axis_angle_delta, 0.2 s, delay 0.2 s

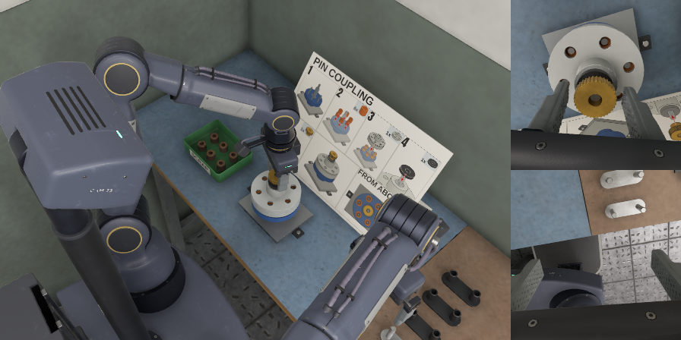R 351 -230 276, 0 0 -100, 0 -100 0, 110. L 411 137 149, 0 0 -100, 26 96 0, 54. Base. Camera -32 -420 1133, 34 49 -80, 82 -57 0

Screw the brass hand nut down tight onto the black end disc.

right position: 0.0 0.0 0.0; rotation: -0.27 -0.96 0.01 0.1
left position: -0.1 0.1 1.3; rotation: -0.09 0.62 0.78 0.1; gripper: 6.0
base: 0.0 0.0 0.0
